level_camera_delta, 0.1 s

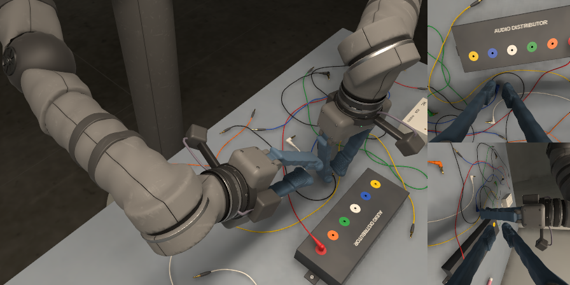R 137 468 359, 73 42 53, 34 -91 24, 14. L 207 552 424, -1 100 2, -88 0 -47, 14. Camera 594, 0 75 66, 100 0 0

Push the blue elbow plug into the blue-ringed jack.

R500500500 L499501502500500500500
